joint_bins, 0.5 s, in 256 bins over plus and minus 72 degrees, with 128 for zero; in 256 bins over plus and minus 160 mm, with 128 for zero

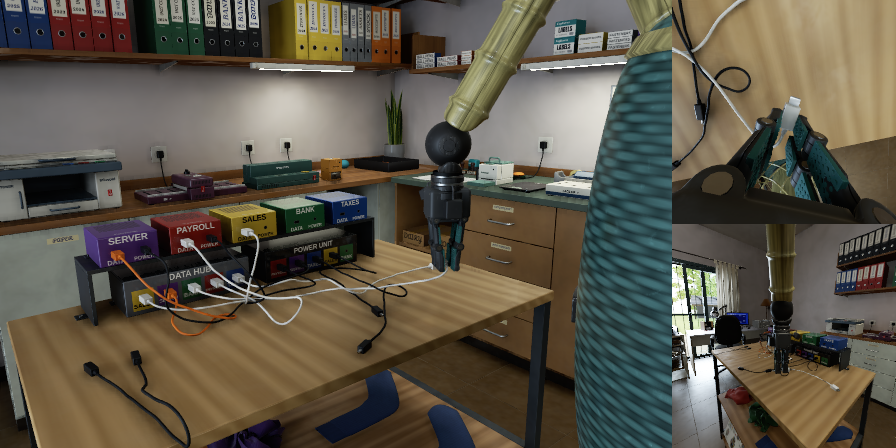R joints 161 26 -10 135 -48 -29 76, 494 -377 92, -1 0 -100, -78 -63 0, 17. Torso joints 608. Base. Camera 132 565 398, 54 -81 -23, -84 -55 -2

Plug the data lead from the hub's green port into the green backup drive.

131 147 138 125 109 108 68 0 128 128 128 128
